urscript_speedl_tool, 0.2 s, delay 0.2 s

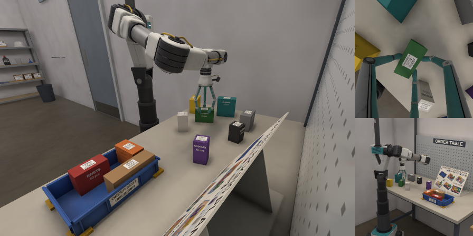R 145 354 897, 0 100 0, -14 0 -99, 54, tips 0 -44 199, 22 17 202, -23 17 202. Base. Camera 432, -2 41 91, 100 4 0

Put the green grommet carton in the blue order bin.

speedl(in_tool([-0.016, 0.083, -0.174, 0.01, 0.01, 0.11]), a=5)
rq_move(198)
set_thumb([0.000, 0.000, 0.000])
set_index([0.000, 0.000, 0.000])
set_middle([0.000, 0.000, 0.000])
set_base([0.000, 0.000, 0.00])
